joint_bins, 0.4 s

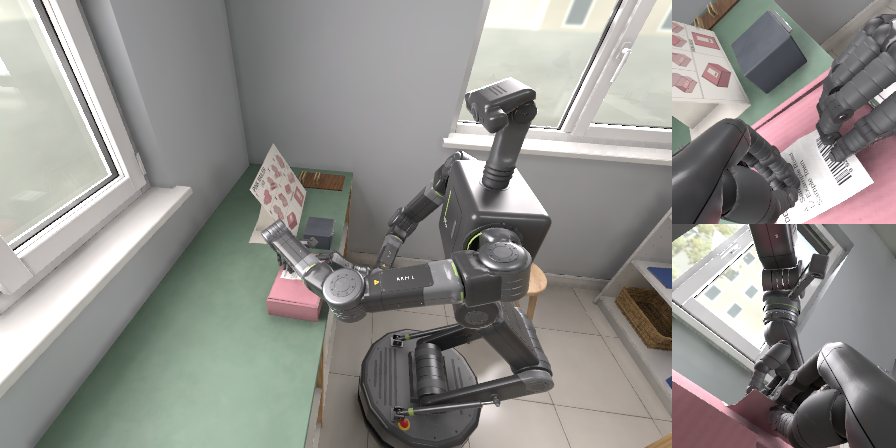R joints 28 18 -78 94 -80 -79 99, 477 -18 839, 93 -6 -36, 36 0 93, 0, tips 15 40 124, 21 51 126, 4 51 125, -13 46 121, -28 49 110. L joints 76 10 -79 57 91 -67 -48, 548 -17 827, 0 16 -99, -2 99 16, 0, tips 14 -40 124, 21 -49 125, 5 -50 125, -13 -51 122, -28 -53 109. Torso joints 275. Base. Camera 320 717 1611, 9 -79 -61, -99 -14 3

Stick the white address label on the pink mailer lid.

128 129 129 132 129 128 124 0 127 117 131 129 136 130 128 133 129 128 130 128 128 130 128 128 132 128 137 127 128 134 1 128 128 128 128 127 128 128 128 128 128 128 128 128 128 128 128 128 128 128
